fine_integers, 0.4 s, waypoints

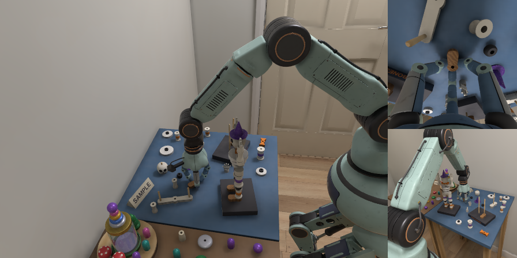R 510 97 817, 0 0 -100, 27 -96 0, 17, tips 0 -17 147, 15 10 147, -13 7 145. Base. Camera 303 760 1549, 23 -78 -59, -97 -23 -8
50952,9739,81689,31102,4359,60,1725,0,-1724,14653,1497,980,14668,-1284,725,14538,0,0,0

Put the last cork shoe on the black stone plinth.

49783,6079,88396,29465,10907,52,229,0,-1223,14470,997,379,14368,-1015,600,14423,-4,21,-1
